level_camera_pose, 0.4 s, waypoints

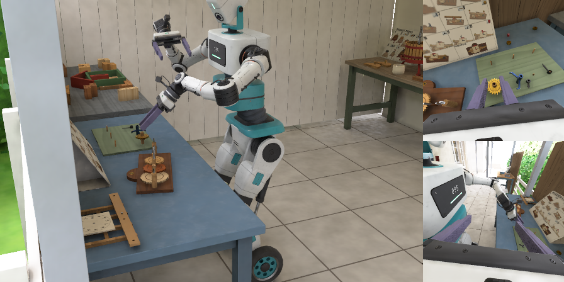R -173 449 2285, 33 41 -85, -94 5 -34, 128. L -301 691 1978, -69 71 -14, -20 0 98, 34. Base. Camera 784, 0 36 93, 100 1 0
R457612821533541415406505466128 L425673744431571486480500598034 B500500500

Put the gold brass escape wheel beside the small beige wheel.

L423679744431571486480500598034
